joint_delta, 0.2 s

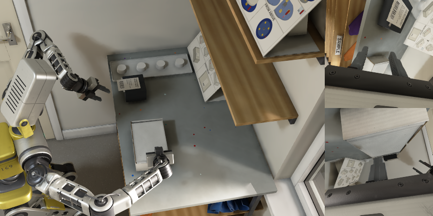R joints 112 58 -119 80 -25 56 -76, 542 -231 924, 25 77 -58, -96 29 -2, 0. L joints 116 49 -97 135 -113 81 -5, 427 136 956, 69 -6 -72, 72 -6 69, 52. Torso joints 273. Base. Camera 105 -1062 2433, 29 54 -79, 90 -43 4

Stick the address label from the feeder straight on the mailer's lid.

R501502500501500501500500 L501497501500501502502500 B503500498
